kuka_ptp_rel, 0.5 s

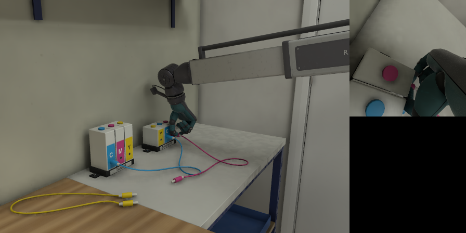R joints -20 80 266 -14 -88 103, 741 217 31, -12 35 -93, 9 -93 -36, 0, tips 15 38 103, 19 58 104, 7 33 70, -8 29 64, -17 31 57. Torso joints 689. Base. Camera -106 859 378, 78 -58 -24, -60 -80 0

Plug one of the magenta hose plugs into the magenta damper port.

PTP_REL {A1 -0.02, A2 0.11, A3 5.3, A4 0.11, A5 -0.26, A6 0.57}
GRIP(0.2)
SET_thumb({thumb_x -1.7, thumb_y -0.1, thumb_z 1.6})
SET_index({index_x 0.6, index_y -0.3, index_z -1.1})
